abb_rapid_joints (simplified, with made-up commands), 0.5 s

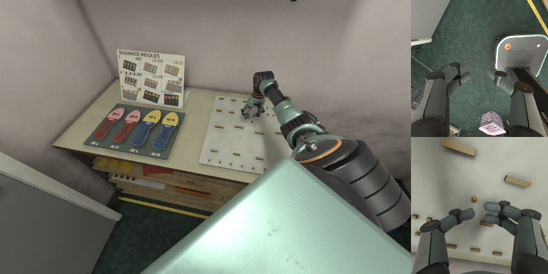R joints 26 49 57 43 -92 -85, 471 -627 886, 0 0 -100, 49 87 0, 14, tips 0 -16 130, 12 15 131, -12 16 131. L joints -38 9 128 0 -92 89, 207 290 774, -3 13 -99, -11 -99 -12, 30, tips 0 24 145, 12 -23 147, -12 -23 147. Torso joints 758. Base. Head -36 52. Camera 112 -46 1512, 50 -36 -79, -59 -81 0
T_ROB_R: MoveAbsJ [25.8,48.7,57.2,42.7,-92.3,-85.0], v10, fine, tool0;
T_ROB_R: g_MoveTo 14.5;
T_ROB_R: Set_thumb [0.0,-16.2,130.1];
T_ROB_R: Set_index [11.5,15.1,130.9];
T_ROB_R: Set_middle [-11.5,15.5,131.0];
T_ROB_L: MoveAbsJ [-38.1,9.0,127.8,0.1,-91.6,89.3], v10, fine, tool0;
T_ROB_L: g_MoveTo 29.9;
T_ROB_L: Set_thumb [0.0,24.2,145.4];
T_ROB_L: Set_index [11.5,-22.9,146.7];
T_ROB_L: Set_middle [-11.5,-22.9,146.7];
Set_torso [757.8];
Set_base [0.0,0.0,0.0];
Set_head [-36.1,52.0];

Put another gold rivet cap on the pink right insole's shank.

T_ROB_R: MoveAbsJ [25.6,49.3,55.9,43.3,-91.5,-87.2], v20, fine, tool0;
T_ROB_R: g_MoveTo 14.4;
T_ROB_R: Set_thumb [0.0,-15.5,130.0];
T_ROB_R: Set_index [11.5,15.3,130.9];
T_ROB_R: Set_middle [-11.5,15.6,130.9];
T_ROB_L: MoveAbsJ [-38.0,8.9,127.8,0.0,-91.6,89.3], v10, fine, tool0;
T_ROB_L: g_MoveTo 30.0;
T_ROB_L: Set_thumb [0.0,23.7,144.9];
T_ROB_L: Set_index [11.5,-23.3,146.2];
T_ROB_L: Set_middle [-11.5,-23.3,146.2];
